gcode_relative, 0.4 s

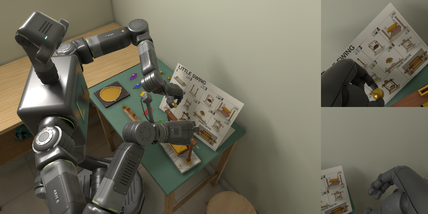R 442 -201 433, 29 50 -82, 95 -22 20, 22, tips 15 28 125, 24 65 126, 7 65 125, -10 40 66, -22 39 60. L 456 40 270, 1 0 -100, -90 -43 -1, 7, tips 16 -33 124, 15 -64 125, 7 -45 63, -10 -43 56, -22 -42 51. Base. Camera 297 -648 1110, 9 63 -77, 99 -13 0

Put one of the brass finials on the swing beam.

T1 G91 G1 X-0.2 Y0.3 Z0.1 A0.0 B0.0 C0.0 S21.8
T2 G91 G1 X-21.6 Y-14.4 Z1.8 A0.1 B0.0 C-0.5 S0.0
